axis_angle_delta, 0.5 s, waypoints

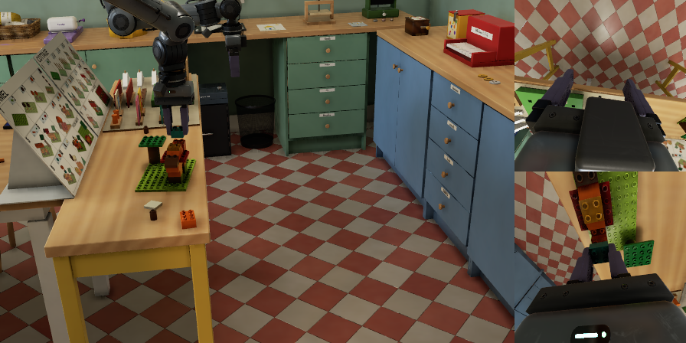R 318 -367 878, 0 0 -100, -99 13 0, 31. L 495 171 894, 0 0 -100, 0 -100 0, 94. Base. Camera 416 -1845 1389, 6 91 -40, 100 -9 -4

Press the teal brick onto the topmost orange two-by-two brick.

right position: -0.1 -0.1 -1.1; rotation: 0.32 -0.94 0.06 0.2; gripper: 2.2
left position: 0.0 0.0 0.0
base: 0.0 0.0 0.0
